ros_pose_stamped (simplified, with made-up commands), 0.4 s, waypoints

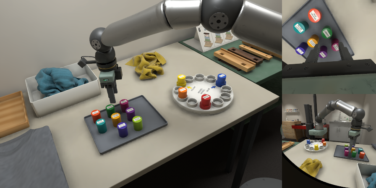R 518 -507 863, -1 0 -100, -50 -86 0, 50. Base. Camera 715 156 1361, -34 -73 -60, -87 48 -9
pose: {position: {x: 0.5184, y: -0.5071, z: 0.8631}, orientation: {x: 0.965, y: -0.261, z: -0.005, w: 0.000}}
gripper: {position: 0.0504}
base: {forward: 0.0000, left: 0.0000, turn_left: 0.000}

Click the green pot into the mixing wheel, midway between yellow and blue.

pose: {position: {x: 0.5409, y: -0.5143, z: 0.8400}, orientation: {x: 0.965, y: -0.261, z: -0.002, w: 0.002}}
base: {forward: -0.0001, left: 0.0000, turn_left: 0.000}
